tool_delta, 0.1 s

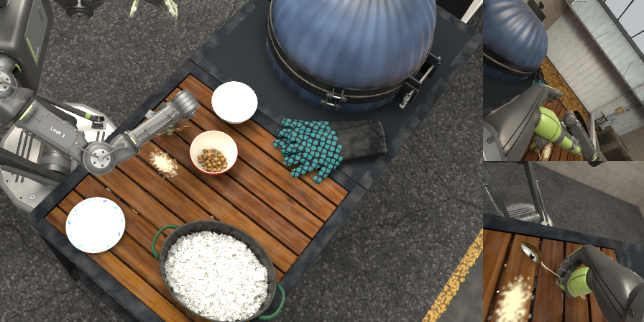R -97 1753 882, 1 95 -32, -43 30 85, 0, tips 15 38 124, 23 51 124, 5 50 122, -10 43 56, -22 42 51. L -141 1431 1083, 8 3 -100, -100 -5 -8, 96, tips 15 12 123, 21 -106 124, 4 -106 125, -13 -107 122, -28 -104 102. Camera 2546, 7 91 41, 100 -8 0

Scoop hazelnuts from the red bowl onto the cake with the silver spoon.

R500500500500500500500t504528487i498491496m501494497r500500500l500500500 L500500500
